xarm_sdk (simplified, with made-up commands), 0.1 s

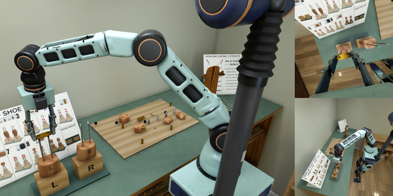R 461 450 297, 11 1 -99, 0 -100 -1, 52. Base. Camera -309 594 811, 69 -55 -47, -61 -79 3
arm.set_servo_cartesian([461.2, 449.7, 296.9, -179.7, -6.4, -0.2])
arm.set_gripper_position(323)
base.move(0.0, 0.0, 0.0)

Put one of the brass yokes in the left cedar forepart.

arm.set_servo_cartesian([461.2, 449.7, 291.9, -179.7, -6.4, -0.2])
arm.set_gripper_position(263)
